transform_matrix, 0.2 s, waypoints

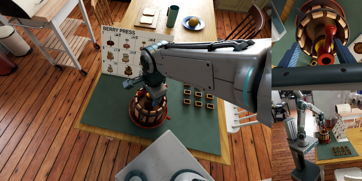R 158 358 284, 2 0 -100, 18 98 1, 69. Base. Head 52 61. Camera -37 202 763, 30 38 -87, 79 -61 0
matrix: -0.984 0.178 0.019 0.158 0.178 0.984 0.002 0.358 -0.018 0.005 -1.000 0.284; gripper: 0.069
base: 0.000 0.000 0.000
head: 0.911 1.062

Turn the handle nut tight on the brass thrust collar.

matrix: -0.986 0.167 0.016 0.179 0.167 0.986 0.006 0.369 -0.015 0.009 -1.000 0.284; gripper: 0.066
